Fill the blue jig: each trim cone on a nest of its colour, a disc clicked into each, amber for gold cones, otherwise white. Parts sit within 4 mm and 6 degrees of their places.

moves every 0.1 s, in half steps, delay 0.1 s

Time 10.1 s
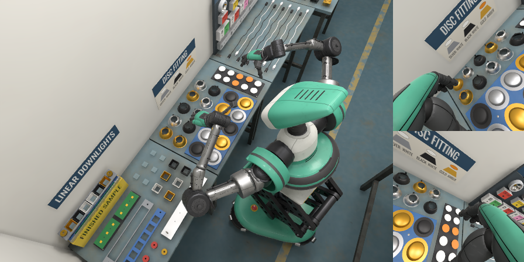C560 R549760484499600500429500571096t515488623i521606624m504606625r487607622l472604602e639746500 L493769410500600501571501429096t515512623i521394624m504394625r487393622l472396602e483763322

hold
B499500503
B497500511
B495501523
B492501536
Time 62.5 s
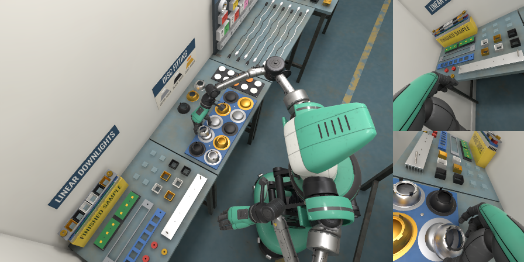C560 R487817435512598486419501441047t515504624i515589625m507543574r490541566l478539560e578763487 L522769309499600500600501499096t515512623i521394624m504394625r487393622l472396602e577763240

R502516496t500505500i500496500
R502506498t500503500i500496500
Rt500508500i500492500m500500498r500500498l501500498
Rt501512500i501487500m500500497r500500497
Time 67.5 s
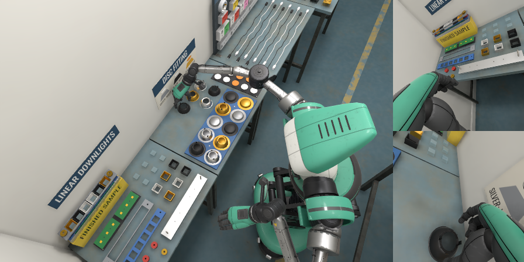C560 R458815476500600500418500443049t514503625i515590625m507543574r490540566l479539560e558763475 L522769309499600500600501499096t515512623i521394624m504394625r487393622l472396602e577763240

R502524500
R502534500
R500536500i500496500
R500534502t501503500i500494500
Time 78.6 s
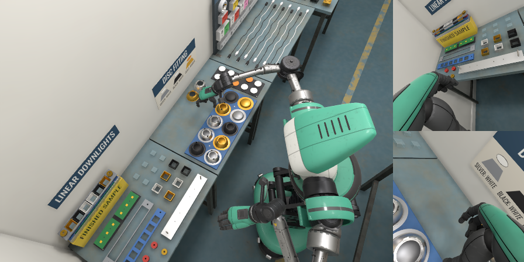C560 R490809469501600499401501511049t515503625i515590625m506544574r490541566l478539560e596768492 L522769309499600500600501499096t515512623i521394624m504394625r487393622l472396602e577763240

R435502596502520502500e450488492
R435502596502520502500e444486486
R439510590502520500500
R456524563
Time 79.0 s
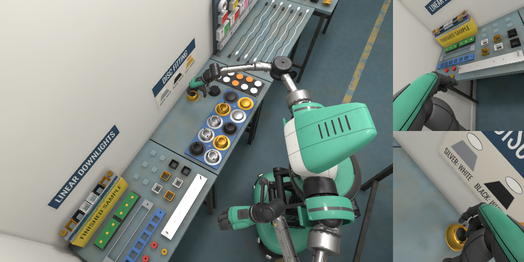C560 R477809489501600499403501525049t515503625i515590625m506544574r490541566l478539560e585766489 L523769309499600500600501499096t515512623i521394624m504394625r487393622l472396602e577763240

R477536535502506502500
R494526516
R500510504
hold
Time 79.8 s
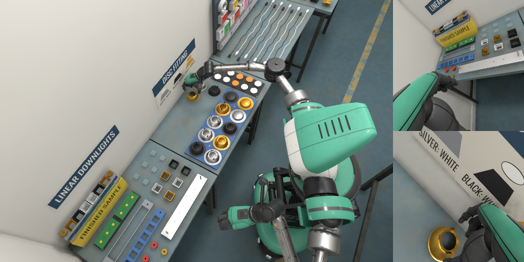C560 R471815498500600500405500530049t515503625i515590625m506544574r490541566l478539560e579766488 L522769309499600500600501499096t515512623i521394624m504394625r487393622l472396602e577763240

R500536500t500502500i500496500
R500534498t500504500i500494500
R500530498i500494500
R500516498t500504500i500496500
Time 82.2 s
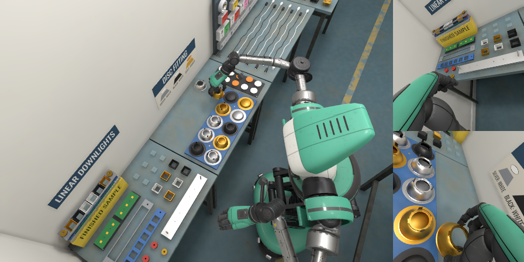C560 R509809489499600500414500450041t515508624i516582625m507545563r490543556l478542551e610770492 L522769309499600500600501499096t515512623i521394624m504394625r487393622l472396602e577763240

R583502483498462498500
R581502482498462498500
R581502482498462498500
R581502482500462498500
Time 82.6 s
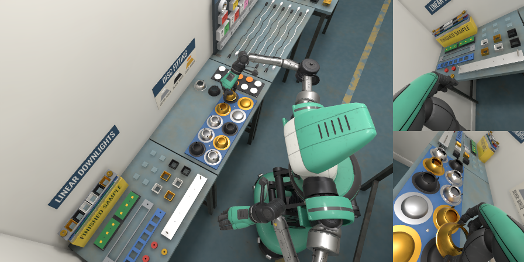C560 R526809485499600500430500428041t515508624i516582625m507545563r490543556l478542551e621772490 L522769309499600500600501499096t515512623i521394624m504394625r487393622l472396602e577763240

R581502482500462498500
R581508482500462498500e538518485
R573518484498466498500e541518483
R548532489498480498500
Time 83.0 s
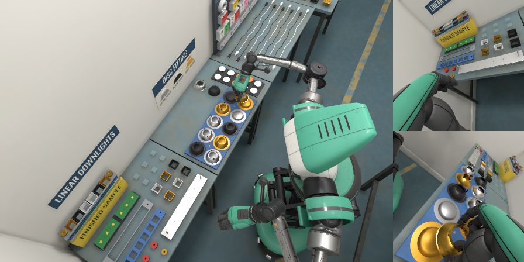C560 R543810482499600501452500412041t515508624i516582625m507545563r490543556l478542551e630775487 L523769309499600500600501499096t515512623i521394624m504394625r487393622l472396602e577763240

R524542495
R508530498
hold
hold
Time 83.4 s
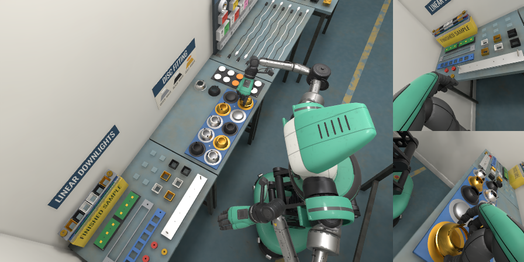C560 R547817480500600500457500410041t515508624i516582625m507545563r490543556l478542551e635776485 L522769309499600500600501499096t515512623i521394624m504394625r487393622l472396602e577763240

hold
R500510500
R500520500t501511500i500490499
R500526500
R500522500t501508500i500492500
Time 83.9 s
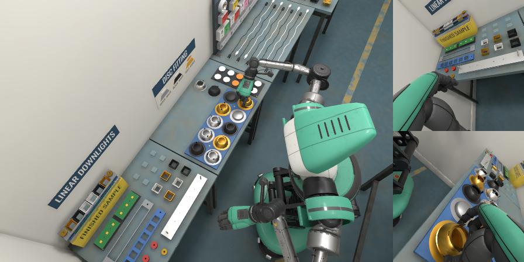C560 R547819480500600500457500410041t515508624i515582625m507545563r490543556l478542551e635776485 L522769309499600500600501499096t515512623i521394624m504394625r487393622l472396602e577763240

R500516500500498500500t500503500i500497500
Rt500499500i501500500
Rt500498500i501501500
Rt500498500i501501500
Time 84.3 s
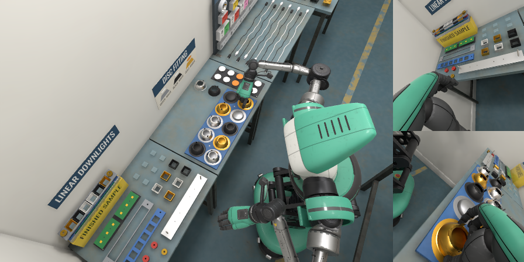C560 R547822480500600500458500409043t516506624i515584625m507545563r490543556l478542551e635776485 L522769309499600500600501499096t515512623i521394624m504394625r487393622l472396602e577763240

R502500500t500498500i500502500
Rt500495500i500506500m500500502r500499502l500499501
Rt500496500i500506500m500499506r500497503
R500496500t500498500r500498506l501498505
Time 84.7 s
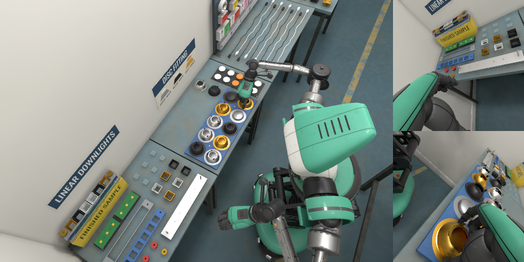C560 R547822480500600500458500409049t516503625i515588625m507545564r490542557l478541551e635776485 L522769309499600500600501499096t515512623i521394624m504394625r487393622l472396602e577763240

R500480500500504500500t500501500i500501500m500500506l501499503
R496460502500508500500m500500506r500500503l501499506
R482440509500512500500r500500502
R461434521500516500500r500500502l500499504e466496515
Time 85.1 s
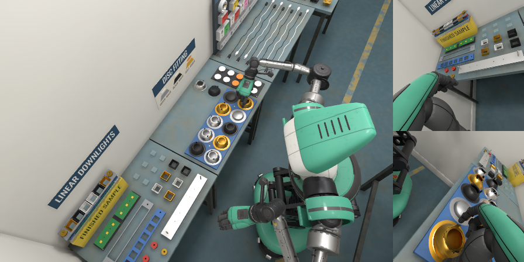C560 R547817481500600500455500411050t515503624i515591625m507544572r490540562l479540556e635775485 L523769309499600500600501499096t515512623i521394624m504394625r487393622l472396602e577763240

R437454536500518500500r500500502l500500502e445492522
R416482547500518500500m500500501r500500502e427486526
R406498553502518500500r500500502e421482524
R406502555502520500500
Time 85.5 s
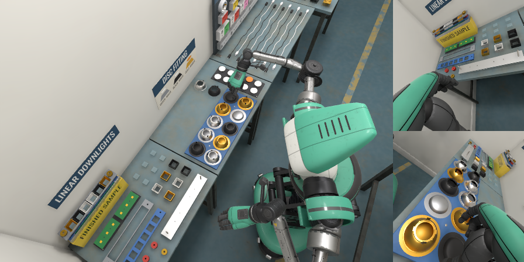C560 R533809489500600499444499417050t515503624i515591625m507544574r490540565l478539559e625773489 L523769309499600500600501499096t515512623i521394624m504394625r487393622l472396602e577763240

R406500555502520500500
R406502553502518500500
R408506551502518500500
R416514549502518502500
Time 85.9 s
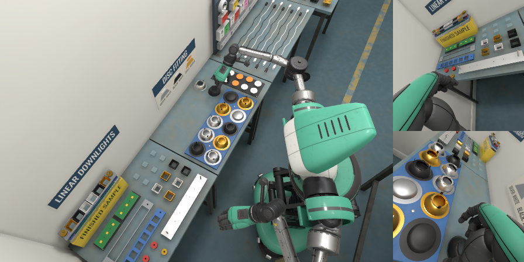C560 R514809500501600499433500425050t515503624i515591625m506544574r490540566l478539559e607769492 L523769309499600500600501499096t515512623i521394624m504394625r487393622l472396602e577763240

R443526536
R469536519502504502500
R490526508
hold
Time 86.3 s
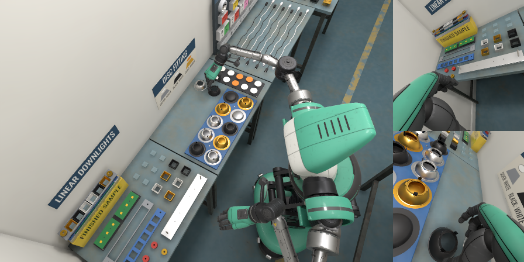C560 R503814506500600500429500430050t515503624i515591625m506544574r490540566l478539559e593768491 L522769309499600500600501499096t515512623i521394624m504394625r487393622l472396602e577763240

R502500500
hold
R500502500
R500512500
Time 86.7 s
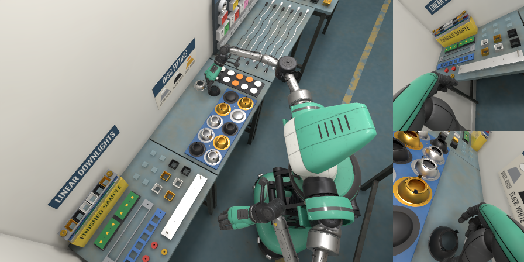C560 R503815506500600500429500430050t515503624i515591625m506544574r490540566l478539559e593768491 L522769309499600500600501499096t515512623i521394624m504394625r487393622l472396602e577763240

R500524500
R502532498
R502536498t500502500i500497500
R502534500t500505500i500495500
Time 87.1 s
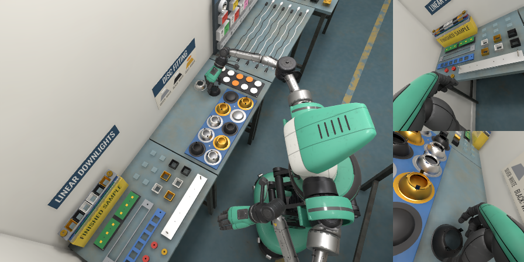C560 R503820506500600500429500430050t515503624i515591625m506544574r490540566l478539559e593768491 L522769309499600500600501499096t515512623i521394624m504394625r487393622l472396602e577763240

R502530500
R500518500t500504500i500495500
Rt499500500i500499500
Rt500504500i500495500m500500499
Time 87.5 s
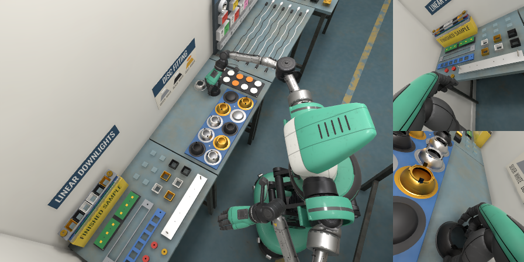C560 R503825506500600500429500430044t515506624i515586625m507544574r490540566l478539559e593769491 L523769309499600500600501499096t515512623i521394624m504394625r487393622l472396602e577763240

Rt500509500i500491500m500500497r500500497l501500498
Rt501512500i501488500
R502500500m500500497r500500497l501500497
R502486500500494498500t501513499i501488499m500500497r500500497
R506468498500486498500m500500497l501500498
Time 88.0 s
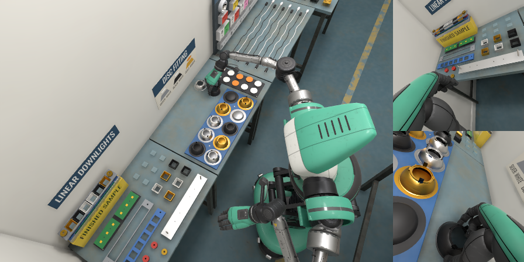C560 R503825506500600500429500430041t515508625i516584626m507544571r490540563l479539557e593769491 L523769309499600500600501499096t515512623i521394624m504394625r487393622l472396602e577763240

R520452487500476500500m500500497r500500497l500500498
R541448477500470500500m500500497l500500498
R559462468500468500500m500500497r500501497l500500498
R569482460500468500500
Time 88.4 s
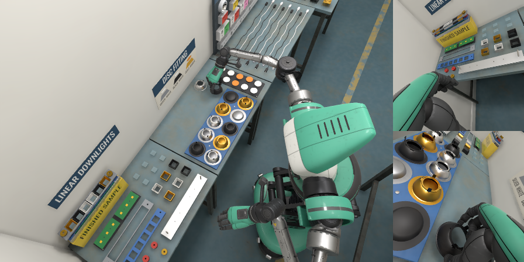C560 R507817503500600500440500420040t515509624i516583625m507544567r490540560l479540555e595768491 L522769309499600500600501499096t515512623i521394624m504394625r487393622l472396602e577763240

R575496458498466500500m500500497r500501498l500501498
R571500460498468498500e552510502
R557508468498476498500e542510501
R539514477498486498500m500501499r500501499l500501499e530508501
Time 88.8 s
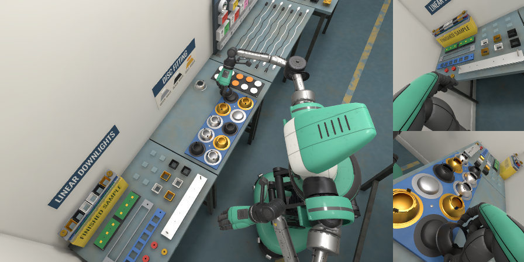C560 R522815495500600500460500408039t516509624i516583625m507544564r490541557l478540552e606769492 L523769309499600500600501499096t515512623i521394624m504394625r487393622l472396602e577763240

R520508487e516502500
Re506502502
Rr499501499l500501499
hold
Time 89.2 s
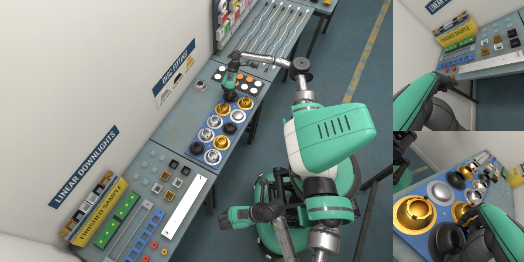C560 R527816492500600500466500406040t516510624i516583625m507545563r490542557l478541552e611770492 L523769309499600500600501499096t515512623i521394624m504394625r487393622l472396602e577763240

R500502500
R500510500
R500520500
R500524500
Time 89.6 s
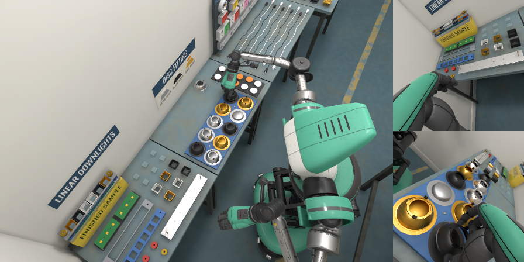C560 R527817492501600500465500406040t516510624i516583625m507545563r490542556l478542551e611770492 L522769309499600500600501499096t515512623i521394624m504394625r487393622l472396602e577763240

R500524502t500508500i500492500r500501500
R500516500t500503500i500497500r500501500
R500508500t500499500i500501500r500499500
Ri500501500r500499500
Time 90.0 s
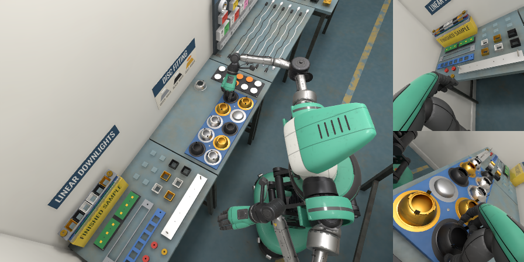C560 R527822492501600500465500406040t515509624i515583625m507545563r490543556l478542551e610770492 L522769309499600500600501499096t515512623i521394624m504394625r487393622l472396602e577763240

Rt500498500i500502500
Rt500498500i500502500
R500502500t500495500i500506500m500500502r500500501l500499501
Rt500495500m500501504r500499504l501497503
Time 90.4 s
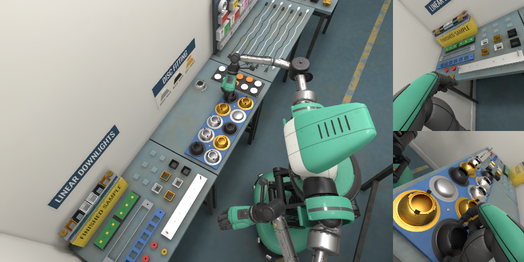C560 R527822492500600500465500406045t516506624i515586625m507545563r490542556l478542551e610770492 L522769309499600500600501499096t515512623i521394624m504394625r487393622l472396602e577763240

Ri500503500m500499507l501497504
R500498500t499500500m500498511r500499507l501499505
R500482500500508500500l500500503
R498460500502516500500m499500508r500500504l500500502
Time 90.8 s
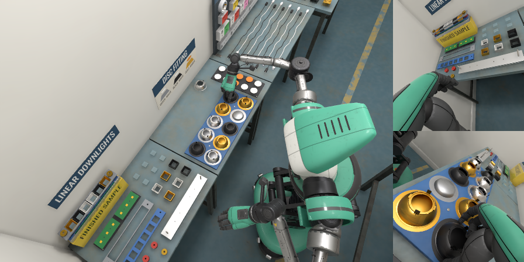C560 R527822492501600500465500406050t515502624i515590625m507543573r490540562l478539556e610770492 L522769309499600500600501499096t515512623i521394624m504394625r487393622l472396602e577763240

R488442508502526500500t500501500m499500502r500500502l500500502
R474436515500534500500m500500499r500500502
R451454526500538500500m500500497l501500502
R433478536500538500500
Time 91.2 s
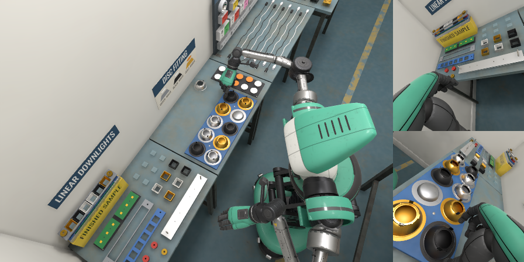C560 R523810494500600500447500415049t515503624i515590625m506543576r490540565l478539558e612770492 L523769309499600500600501499096t515512623i521394624m504394625r487393622l472396602e577763240

R423494542500538500500m500500499
R423500544500538500500l500500501
R423500544502538502500
R423500544502538502500
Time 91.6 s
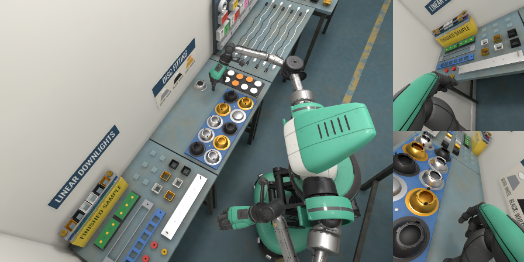C560 R508809503501600499426500433049t515503624i515590625m506543574r490540566l479539559e601768492 L522769309499600500600501499096t515512623i521394624m504394625r487393622l472396602e577763240

R423500544502538502500
R423502544502538500500
R423504542502538500500
R427510542502536500500e433488478
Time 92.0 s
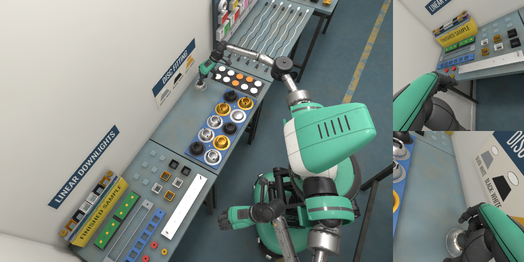C560 R492809512501600499411500455049t515503624i515590625m506543574r490540566l478539560e588767490 L522769309499600500600501499096t515512623i521394624m504394625r487393622l472396602e577763240

R447524530502524502500
R469534519504510502500
R488530510
R496512504
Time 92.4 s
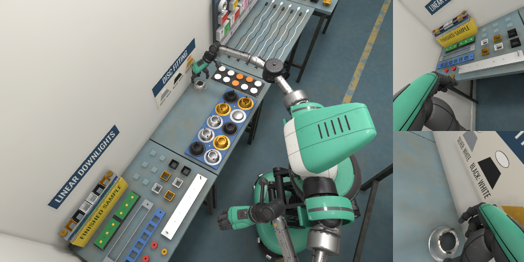C560 R482814517501600500405500468049t515503624i515590625m506543574r490540566l478539560e577766487 L522769309499600500600501499096t515512623i521394624m504394625r487393622l472396602e577763240

hold
R502500500500502500500
hold
R500500500500500500500
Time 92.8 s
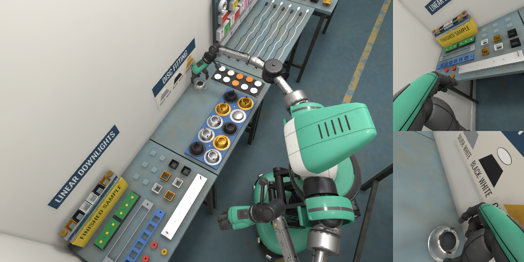C560 R482815517500600500405500469049t515503624i515590625m506543574r490540566l478539560e576767486 L523769309499600500600501499096t515512623i521394624m504394625r487393622l472396602e577763240

hold
hold
R500510498
R500522498
R502534500
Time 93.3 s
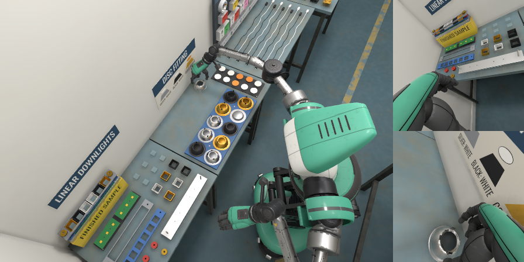C560 R482816517500600500405500469049t515503624i515590625m506543574r490540566l478539560e576767486 L523769309499600500600501499096t515512623i521394624m504394625r487393622l472396602e577763240

R500536500t500503500i500497500
R500534500t500506500i500494500
R500528500
R500516500t500502500i500498500
